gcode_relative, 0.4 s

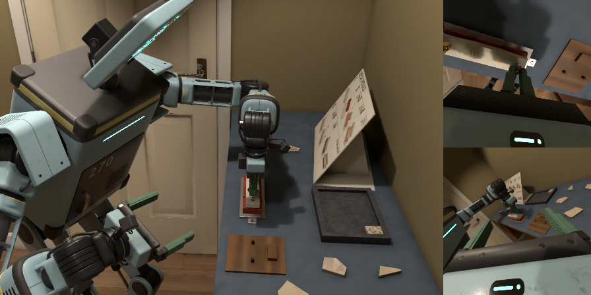R 455 -221 1088, 27 96 -7, 90 -28 -34, 110. L 470 165 932, -2 0 -100, 46 -89 -1, 11. Base. Camera 906 -839 1662, -41 77 -48, 88 47 0

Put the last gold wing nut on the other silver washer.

T2 G91 G1 X0.2 Y-0.6 Z-8.8 A-0.3 B0.2 C0.0 S9.7
